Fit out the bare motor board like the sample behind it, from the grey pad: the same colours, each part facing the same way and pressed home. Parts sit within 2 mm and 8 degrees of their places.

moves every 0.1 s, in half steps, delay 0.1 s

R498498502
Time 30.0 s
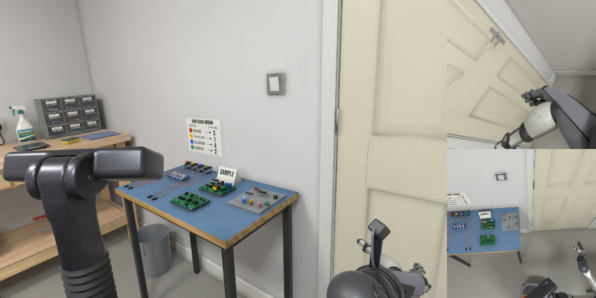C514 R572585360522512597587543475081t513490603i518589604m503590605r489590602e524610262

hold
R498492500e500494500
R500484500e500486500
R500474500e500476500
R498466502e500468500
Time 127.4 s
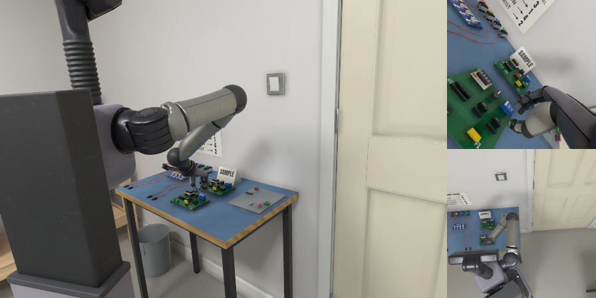C514 R474611509502600503567497575018t512524604i520555605m505554605r492533555e508519467

R642498543e545490428
R642498543499500501500e536496436
R640498541e526500451
R629498538499500501500e515502469
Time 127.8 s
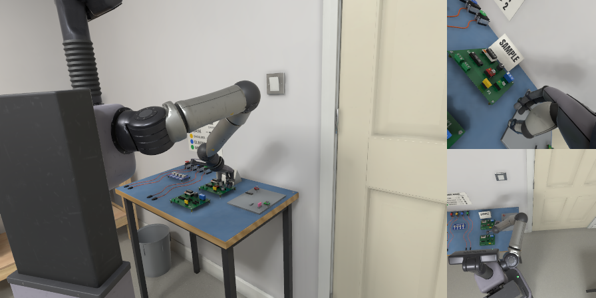C514 R503611517501600501567499575018t512524604i520555605m505554605r492533555e518517452

R612498535e509504483
R581502525
R553506516500500500500
R527508508
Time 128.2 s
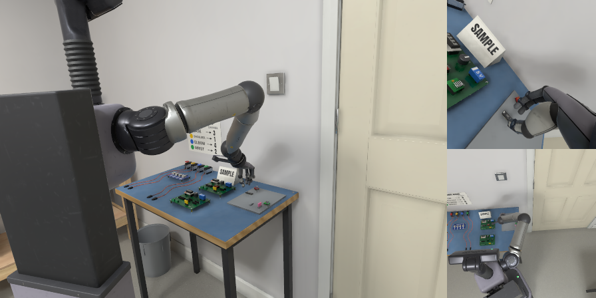C514 R519611522500600500566500575018t512524604i520555605m505554605r492533555e519517450

R508508503
R500504500
hold
hold
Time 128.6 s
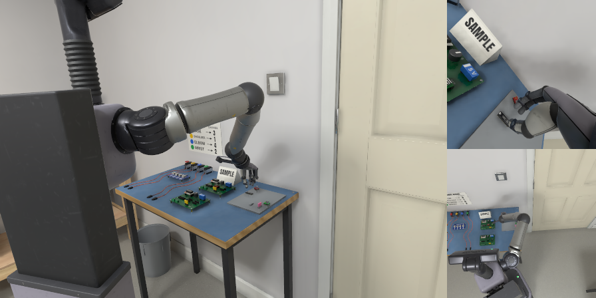C514 R521613523500600500566500575018t512524604i520555605m505554605r492533555e519518450

R499510499
R499524499499498499500
R499534501
R499536501
R497532500
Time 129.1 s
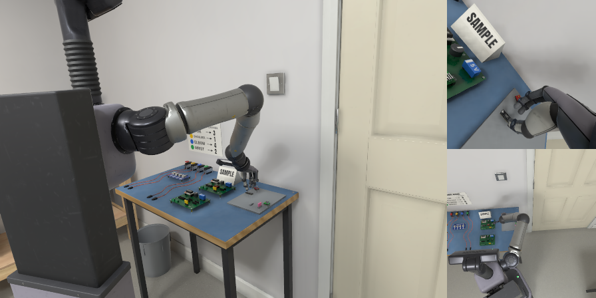C514 R521616523500600500566500575018t512524604i520555605m505554605r492533555e518520452

R499524499
R499512499
hold
hold
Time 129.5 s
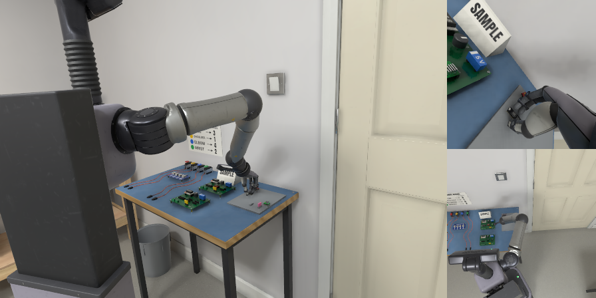C514 R522621523501600500566500575018t512524604i520555605m505554605r492533555e518523454

Rt500504500i500495500m500496500
Rt500505500m500495500
Rt500505500i500494500m500495500
Rt500502500i500498500m500499500
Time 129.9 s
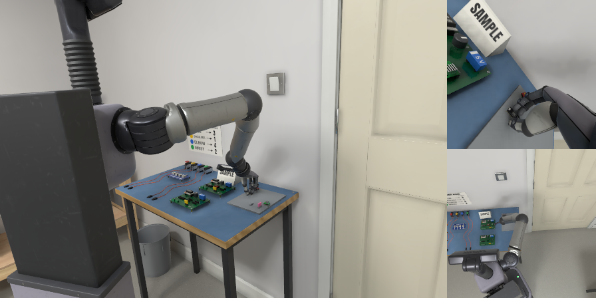C514 R522621523501600500566500575011t512527605i520551606m505551605r492533555e518523454

Rt501506498i499496499m500497499r500500499
Rt501511497i499494498m500495498r500500497
Rt501511497
R497500500t501510497
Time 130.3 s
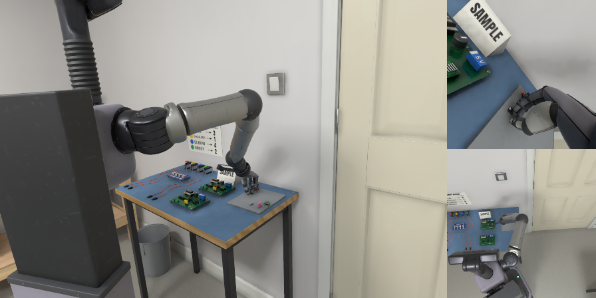C514 R522621523501600500566500575005t513531604i520548605m506548605r492534554e518523454

Ri499494498m499495498r500500498
Rr500500498
Rr500500498
hold
Rt501509497i499495498r500500498
R499492499t501508497r500500498
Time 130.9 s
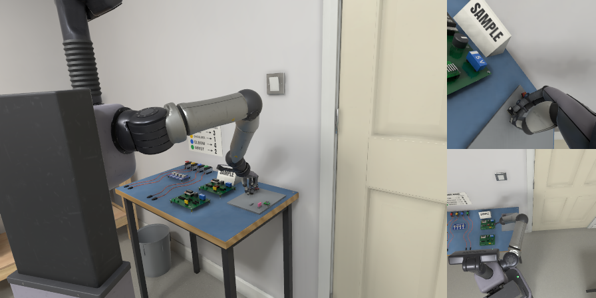C514 R521621523501600500566500575005t513531604i520548605m505548605r492534550e518523454

R499484499
R500470500t501509497r500501499
R497462500t501510497r500501499
R486460500e503480486
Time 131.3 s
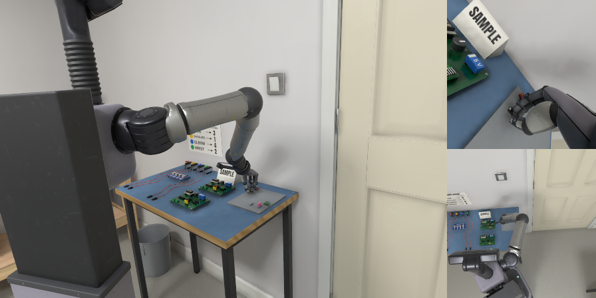C514 R522618523501600500566500575005t513530604i520548605m505548605r492534548e518521453

R472464499r500501499e503482486
R445474497
R418484497500502500500
R391494495
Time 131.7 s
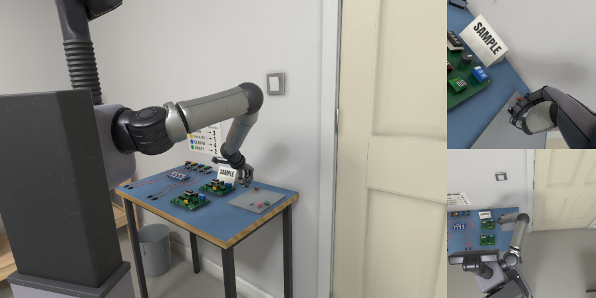C514 R515612522501600500566500575005t513530604i520548605m505548605r492535547e518518451

R376498493499504499500
R367498493
R367498493499504499500e457508565
R367500493
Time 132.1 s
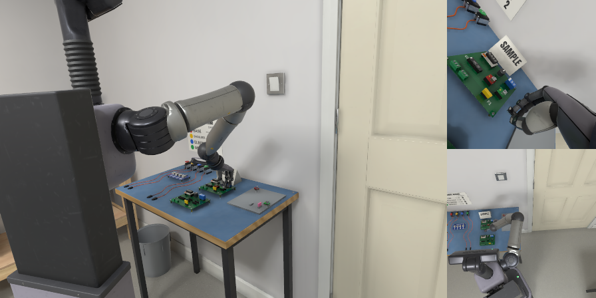C514 R494612521501600500567499574005t513531604i520548605m505548605r492535547e513517460

R367500493499502499500
R366500494499502499500
R367500493
R377500492500502500500
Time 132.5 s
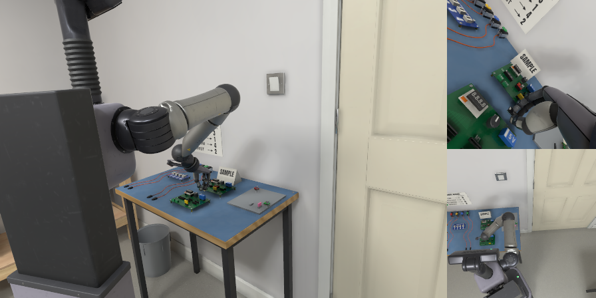C514 R470612520502600499569499573005t513531604i520548605m505548605r492535547e503518472

R391502492500502500500e433522549
R418508494
R445514497
R473514501500502500500
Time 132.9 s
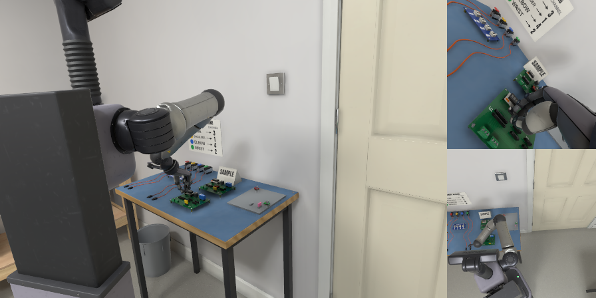C514 R452613519502600499569499572005t513531604i520548605m505548605r492535547e491522482

R490514498
hold
hold
hold
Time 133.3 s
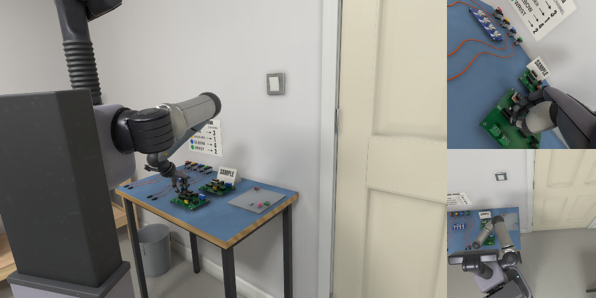C514 R450615519502600498570500571005t513531604i520548605m505548605r492535547e488524484

R500506500501494501500
R500512500500492503500
R500514500500492503500
R500512500t500510497r499501499
R497510500
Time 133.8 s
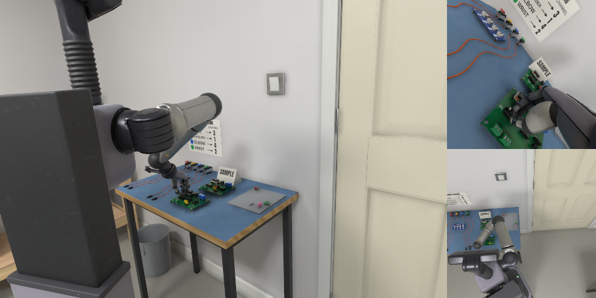C514 R450617519501600498567500574005t513531604i520548605m505548605r492535547e488525484

R497508500
R497506500
R499504499t500509497i499496499m500496498
R499504499t500508497
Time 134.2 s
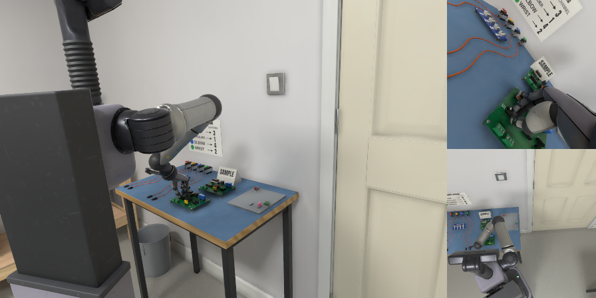C514 R450619520501600499567500574005t512530604i520548605m505548605r491536546e488526484

Rm500497499
Ri500496499
Rt501509497
Rt501510497m500496498
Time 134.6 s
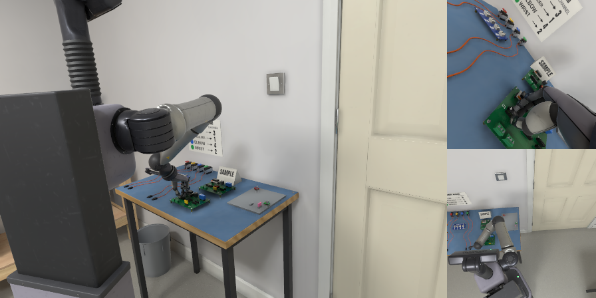C514 R450619520501600499567500574005t512530604i520548605m505548605r491536546e488526484

Ri499495498
Rt501509497
R499502499t501507498i499497499m500497499
Rt500502499i500499500m500499500
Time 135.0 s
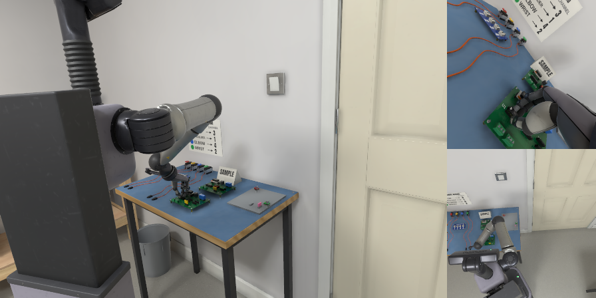C514 R450619520501600499567500574005t512530604i520547605m506548604r491536546e488526484

Rt500499500i500501500m500501500
Rt500498500i500502500m500502500
Rt500497500i500504500m500504500
Rt500497500i500504500m500504500
Rt500498500i500503500
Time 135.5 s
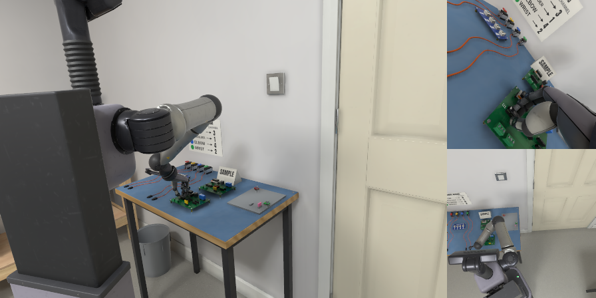C514 R450619519501600499567500574010t512528604i520550605m506550605r491536546e488526484

R500498500
R500496500m500503501
R500492500
R499486501
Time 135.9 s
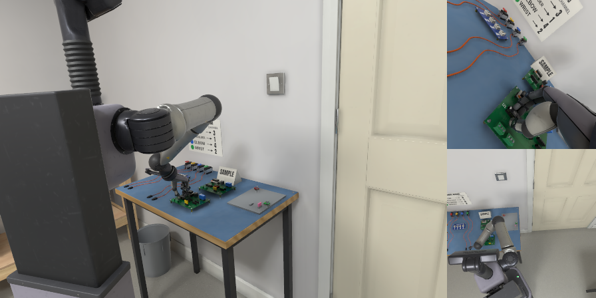C514 R450619519501600499567500574014t512526604i520553605m506552604r491536546e488526484

R497484500501500501500
R494484497t500499500i500501500r500499504
R496490496503500500500r501497505
Rr501498506
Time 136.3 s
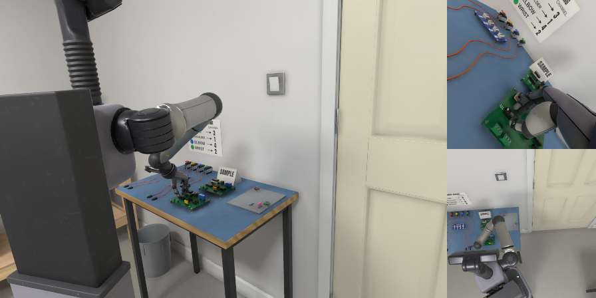C514 R450616519500600499567500574015t512526604i520553605m506554605r491535548e489525484

Rt501499500r500499505
Rt501503500i500496500m500496500r500500504
Ri500495500m500495500
Ri500495500m500495500
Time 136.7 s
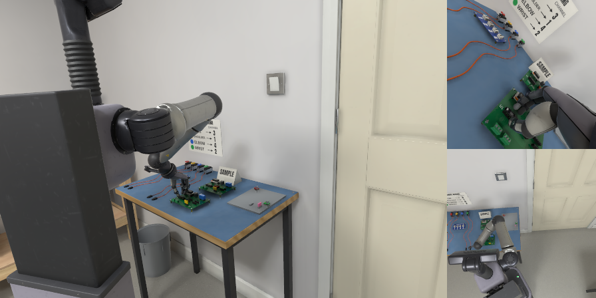C514 R449616519500600500567500574013t513526604i520552605m506552605r492534554e489524484

Rt500503501i500495500m500495500
Ri500495500m500495500
Rt500504500i500494500m500495500
Rt500506500i500495500m500495500
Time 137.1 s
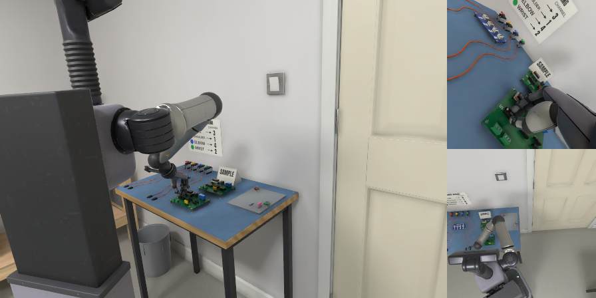C514 R449616519501600500567500574004t513530605i520546606m506546605r492534555e489524484

Rt500506500
Rt500505500
R499500499t500504499i499497499m499497499
R499504499t500505498i499497499r500500499
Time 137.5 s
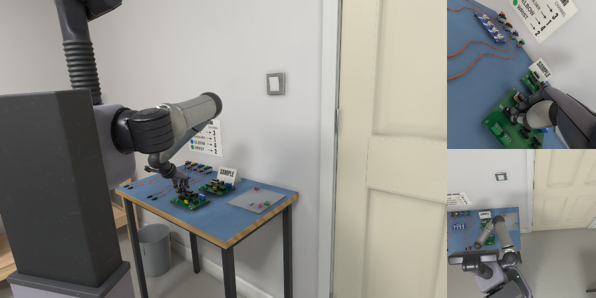C514 R449616519501600500567500574000t513534605i520543606m506543606r492534555e489524484

R499508499t500503499i499498499m500498499
R499512501t500503499
R499516499t500504499i500498499r500500499
R499522499i500498499m500499499
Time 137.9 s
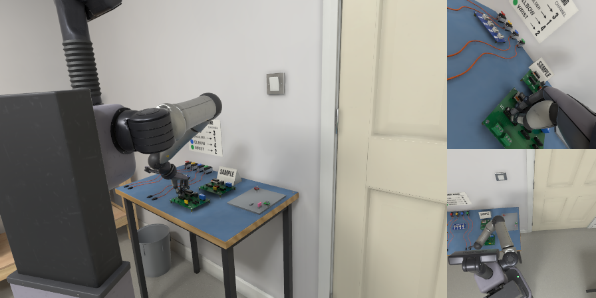C514 R450617519501600501567499574000t513534605i520541605m505541605r492534554e488525484

R497522497t501507497i499498499m500498499r500501499
R497520497t501512495i499496498m499496498r500500498
Rt502516494i498494498m499495498r500500498
Rr500500498
Ri498493497m500493497r500500498
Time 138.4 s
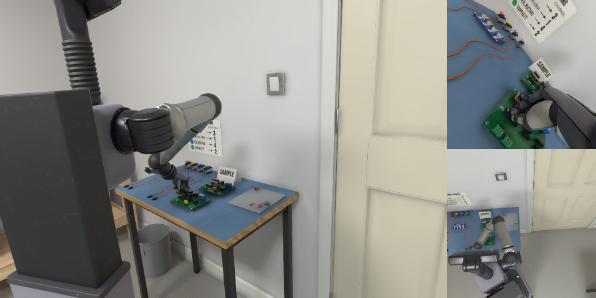C514 R450617520501600502567498574000t512536604i519540604m505540604r492534552e488525484

Ri498493497r500500498
Rt501510496i499497499m499497499r500500498
R496518496t500507498i499499500m499500500r500501498
R496512496t500506498r500501500
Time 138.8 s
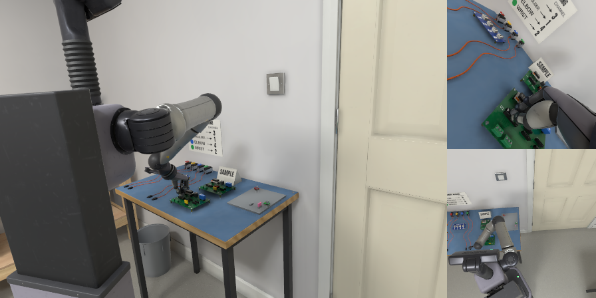C514 R450617520501600502567498574000t513535605i519540605m506539604r492534550e488525484

R499502496t501507498
R499494496t501507498r500500502
R499484496t501506498
R499474499i500498499
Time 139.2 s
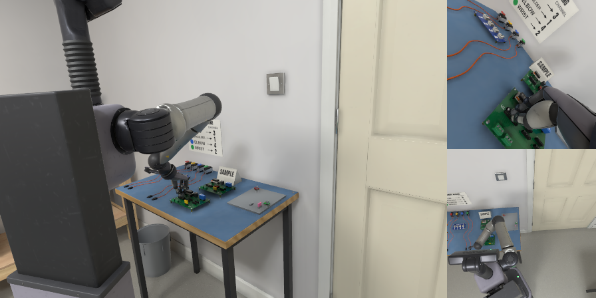C514 R449617519501600500567499574000t513535605i519541605m505541605r492535550e488525484

R499468499t500505498m500499499r500500501
R499470501e512486492
R497476500r500500501
R499484499t501507497m499498499
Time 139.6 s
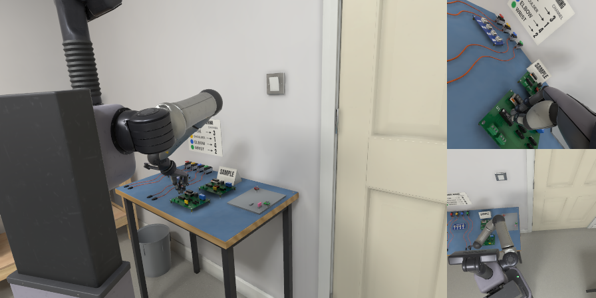C514 R449612519500600500567500574000t512534605i519540605m506541604r492535551e489522483

Rt501508497r500500499
Rt501506498m500499500
Rt501505499
hold
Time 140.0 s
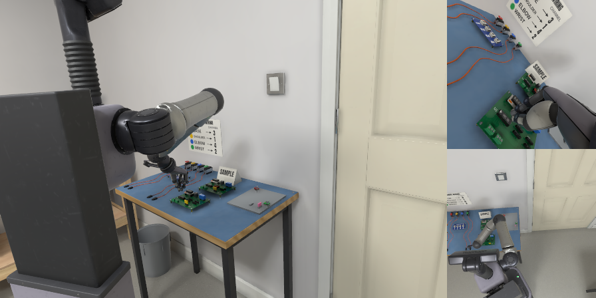C514 R449611519501600500567500574000t512535604i519539605m505541605r492535551e490521482

Rt500504499i500501500
Rt500503499m499500500r500500501
Ri501502501r500499502
Rt500503499i501504501
Rt500495501i502512503m500496496r500500501
Rt500479502i501527503m499491482r500500501
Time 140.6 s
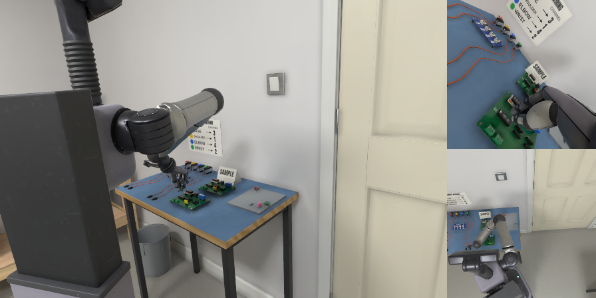C514 R449611519501600500567500574000t512534605i520542605m504541605r492534552e490521482

Rt498463501i497539501m500492467r500500502
Rt499465499i495536498m500500465r500500503
Rt501473496m501505477
Ri495513496
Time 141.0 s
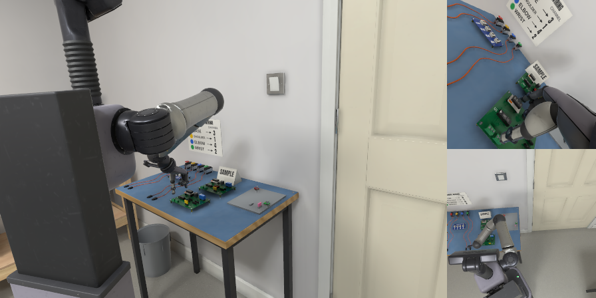C514 R449611519501600500567500574051t512496605i517582606m504535565r492534555e490521482

hold
hold
Ri499503499
Rt500499500
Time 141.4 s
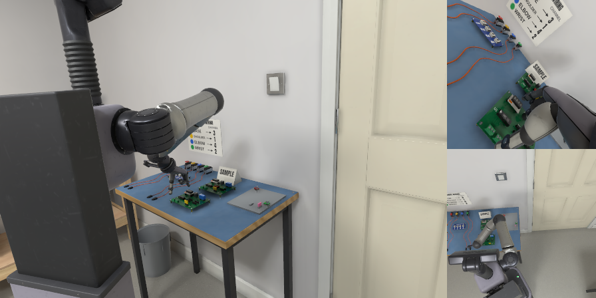C514 R449611519501600500567500574059t513490603i513587605m505536563r492534555e490521482

hold
hold
R511500503500502500500t500514501i500491501
R530500505500506500500t500512501i500488501
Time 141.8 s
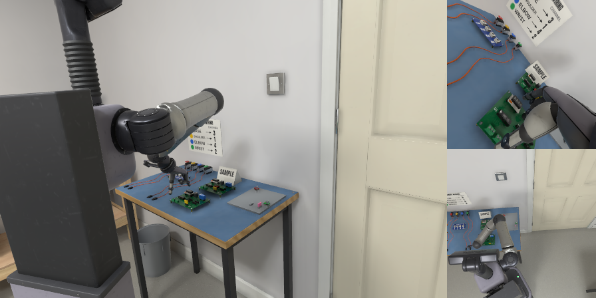C514 R449611519501600500567500574060t513489603i513589604m505536563r492534555e490521482

R560498512500512500500t500512501i500489501
R590498514500516500500t500512500i500487500
R618498518500522500500t500513500i500487500
R635498521500526500500t500511500i500489500
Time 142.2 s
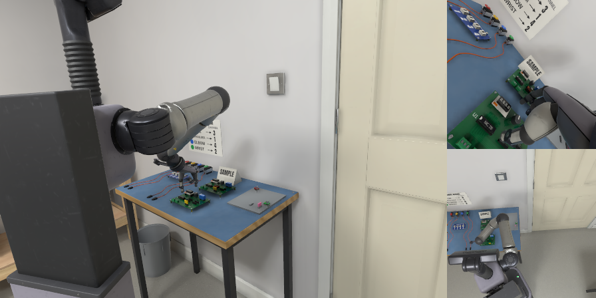C514 R461611521500600500572500569035t513506605i513572605m505536563r492534555e495520479

R644500524500528500500t500509500i500488500
R648498526500528500500t500509500i500490500e555504448
R648498523500528500500t500508500i500495500
R648498523500528500500t500500499i500498500
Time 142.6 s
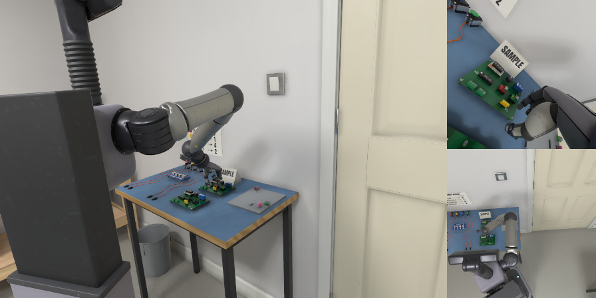C514 R488611526500600500583500556016t513518605i513558606m505536563r492534555e506519470

R648498523501528499500t500504499i500493499m501500498r500500499
R644498525501528499500t500501500i500498500m501500499r500499500
R634498523501526499500t500506500i500496499m500500499r500500499
R617500519500522497500t500501500i500502500m500500501r500500501
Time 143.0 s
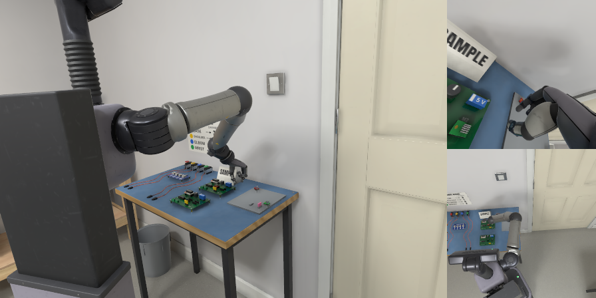C514 R514611530500600500592500540011t513522604i513554605m506536562r492534555e512520463

R587500514500516497500i499501500
R556500510501512499500
R528498504
R510498502500502500500
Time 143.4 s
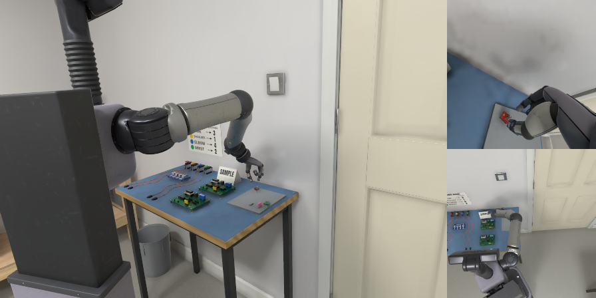C514 R530611533500600500595500531011t513523604i513555605m505536562r492534556e512523463

hold
R497498500
hold
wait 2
R497508497
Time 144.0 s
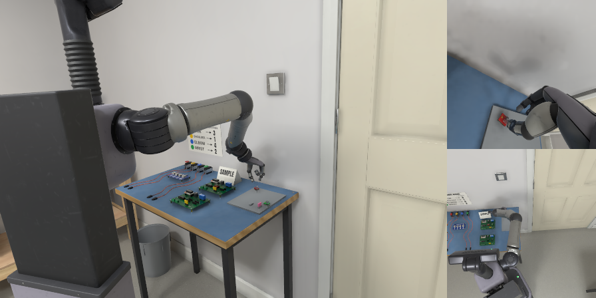C514 R530611533500600500595500531011t513522604i512555605m505536563r492534556e512524463

R497520497
R497530497500498500500
R499534499
R499528499
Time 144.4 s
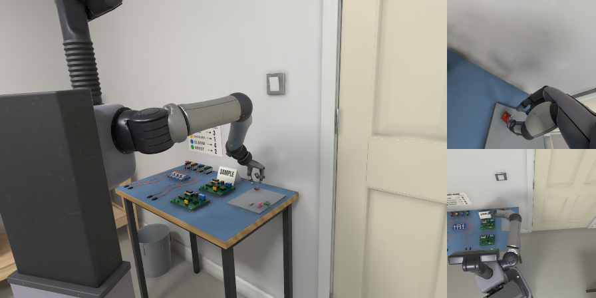C514 R530615533500600500595500531011t513522604i512555605m505536563r492534556e512525464

R497522500
R497510500
hold
hold
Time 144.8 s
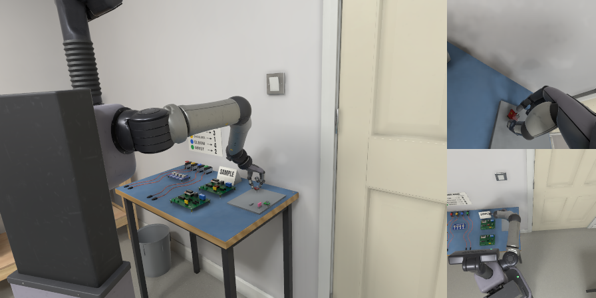C514 R530619533500600500595500531011t513522604i512555605m505536563r492534556e511528466

Rt500503500i501496500
Rt500504500
Ri501496500
Rt500503500i500496500
Rt500503500i500496500
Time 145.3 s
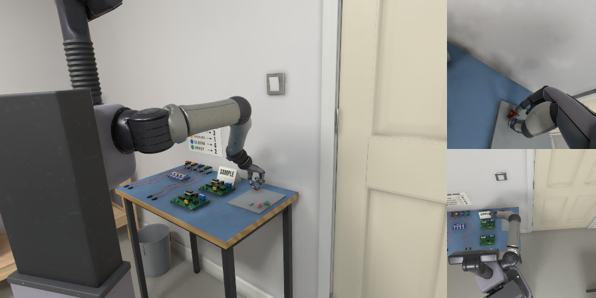C514 R530619533500600500595500531005t513526604i514551605m505536563r492534556e511528466

Rt500503500i500496500
Rt499503500i500495500
R499498499t500504500i501495500
Rt500501500i500498499
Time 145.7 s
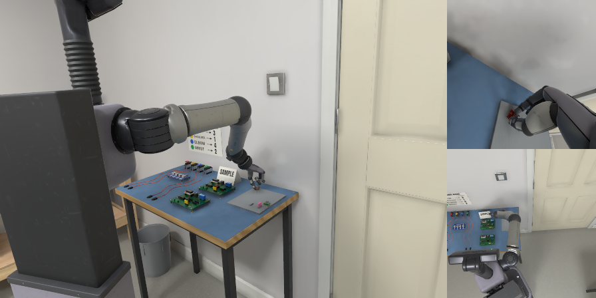C514 R530619533500600500595500531001t513528604i513548606m505536563r492534556e511528466

Rt501506498i501494497m500500498r500500498
Rt501508497i501492496m500500497
Rr500500497
Rt501508498m500500497
